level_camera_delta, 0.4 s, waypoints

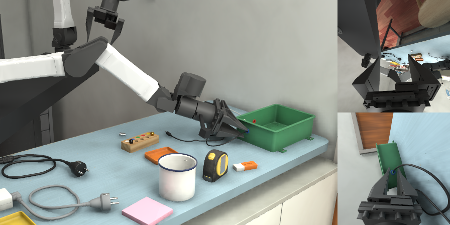R 220 475 1175, 95 32 7, -32 93 16, 21. L -235 298 1527, -19 77 -60, 96 28 6, 75. Camera 514, 1 34 94, 100 -2 0

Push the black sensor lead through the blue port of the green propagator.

R477512478520517508500
